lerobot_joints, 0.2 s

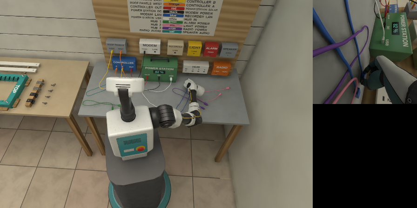R joints 16 41 68 72 -32 -101, 562 -556 832, 61 -49 -62, 64 77 3, 2, tips 14 35 125, 15 60 126, 6 43 74, -10 40 65, -22 39 59. Torso joints 373. Base. Camera -564 -7 2168, 59 -14 -80, -21 -98 1
{"j1.pos": 16.2, "j2.pos": 41.3, "j3.pos": 67.8, "j4.pos": 71.8, "j5.pos": -32.3, "j6.pos": -100.6, "grip.pos": 2, "thumb_x.pos": 14.0, "thumb_y.pos": 34.8, "thumb_z.pos": 124.6, "index_x.pos": 15.4, "index_y.pos": 60.1, "index_z.pos": 126.1, "middle_x.pos": 6.4, "middle_y.pos": 43.3, "middle_z.pos": 73.7, "ring_x.pos": -9.6, "ring_y.pos": 40.2, "ring_z.pos": 65.4, "little_x.pos": -21.5, "little_y.pos": 39.2, "little_z.pos": 58.8, "t1.pos": 372.5, "forward.pos": 0.0, "left.pos": 0.0, "turn_left.pos": 0.0}

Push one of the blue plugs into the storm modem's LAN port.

{"j1.pos": 16.3, "j2.pos": 41.2, "j3.pos": 67.5, "j4.pos": 71.8, "j5.pos": -32.5, "j6.pos": -100.7, "grip.pos": 0, "thumb_x.pos": 16.8, "thumb_y.pos": 53.2, "thumb_z.pos": 118.2, "index_x.pos": 19.3, "index_y.pos": 40.2, "index_z.pos": 118.7, "middle_x.pos": 6.4, "middle_y.pos": 43.1, "middle_z.pos": 71.1, "ring_x.pos": -9.6, "ring_y.pos": 40.2, "ring_z.pos": 62.9, "little_x.pos": -20.5, "little_y.pos": 39.2, "little_z.pos": 56.2, "t1.pos": 372.4, "forward.pos": 0.0, "left.pos": 0.0, "turn_left.pos": 0.0}
